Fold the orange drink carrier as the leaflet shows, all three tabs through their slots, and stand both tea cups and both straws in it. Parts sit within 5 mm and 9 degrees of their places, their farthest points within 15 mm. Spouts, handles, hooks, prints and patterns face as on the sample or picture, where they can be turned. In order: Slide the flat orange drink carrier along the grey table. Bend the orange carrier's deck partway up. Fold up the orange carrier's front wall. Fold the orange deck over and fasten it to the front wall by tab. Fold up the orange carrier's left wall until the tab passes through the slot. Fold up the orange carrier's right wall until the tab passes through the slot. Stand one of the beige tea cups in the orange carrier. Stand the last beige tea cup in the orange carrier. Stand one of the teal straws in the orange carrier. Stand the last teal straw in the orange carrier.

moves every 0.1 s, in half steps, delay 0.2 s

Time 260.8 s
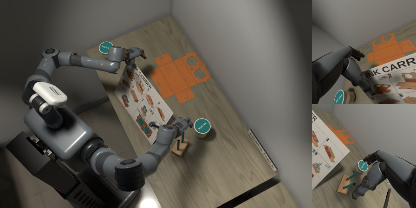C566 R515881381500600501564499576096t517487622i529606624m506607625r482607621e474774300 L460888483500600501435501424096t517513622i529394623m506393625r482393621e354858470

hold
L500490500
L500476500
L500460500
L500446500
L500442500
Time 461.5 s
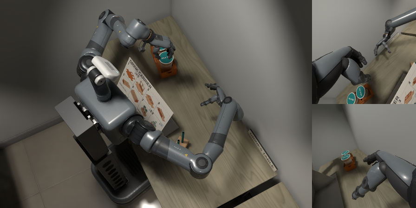C566 R552895435423560521527500596096t517487622i529604624m506607625r482607621e539849328 L500836456504599490402502482033t517478624i526429624m506428624r485428621e426843518

R545500404498498493500 L536520405503510500500
R545500404497496495500 L535524406503510500500
R546504406497496495500 L534530408501510498500
R545508407498496493500 L533536409501510498500
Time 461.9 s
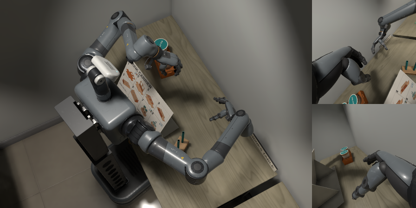C566 R562895417426564520526499597096t517487622i529604624m506607625r482607621e534842321 L507839437502600492401502489033t517478624i526429624m506428624r485428621e443836511

R540510416498498493500 L533540412503510500500
R534514429497498495500 L531544414503510500500
R524514447 L529552420503512500500
R516510466498498499500 L528560424503510500500
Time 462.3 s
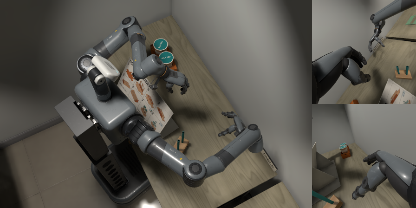C566 R573897395429568518524499597096t517487622i529604624m506607625r482607621e531840318 L515848415501600495400501497033t517478624i526429624m506428624r485428621e457833499

R507504485 L526568430500510500500
L523574436500510500500
L521580444503510500500
L519584450503510500500
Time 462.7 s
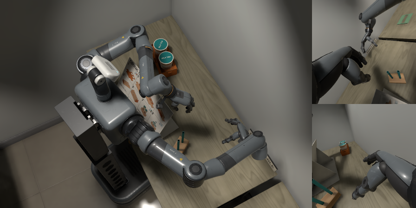C566 R576899388429569517523499597096t517487622i529604624m506607625r482607621e531841318 L521862398500600497400500505033t517478624i526429624m506428624r485428621e467835488

L514580462501508498500
R500500500 L509570474500508500500
L506554484500506500500
L503534490
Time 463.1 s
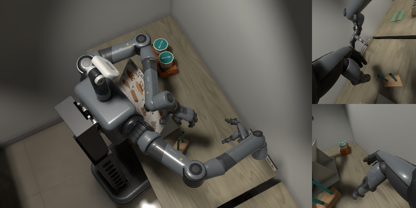C566 R576899388429569517523499597096t517487622i529604624m506607625r482607621e532841318 L525880388500600500401500512033t517478624i526429624m506428624r485428621e472841479

L501516496500502500500
hold
L500500500
hold
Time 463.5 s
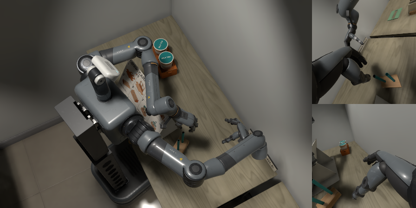C566 R576899388429569517523499597096t517487622i529604624m506607625r482607621e532841318 L526887386500600500401500515033t517478624i526429624m506428624r485428621e473845477

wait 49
L497518503
L496538505e496508507
Re500492503 L495550506
L495552506
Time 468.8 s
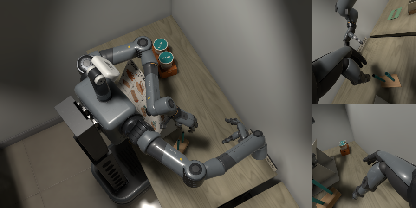C566 R576899388429569517523499597096t517487622i529604624m506607625r482607621e532841318 L526890386500600500401500515033t517478624i526429624m506428624r485428621e472845478

R500498500 L496546505
L497538500
L498532499
L500532500
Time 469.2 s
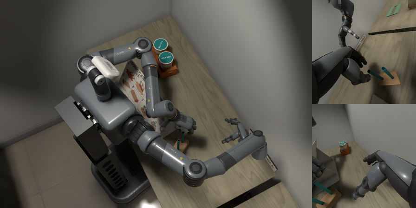C566 R576899388429569517523499597096t517487622i529604624m506607625r482607621e532840318 L525899388500600500401500515033t517478624i526429624m506428624r485428621e472849479

L499528502
L499524502
L500514500
hold
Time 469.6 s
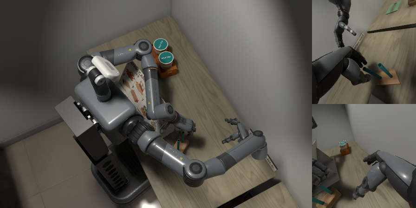C566 R576899388429569517523499597096t517487622i529604624m506607625r482607621e532840318 L525907388500600500401500515033t517478624i526429624m506428624r485428621e471852479

L498500499
hold
hold
hold
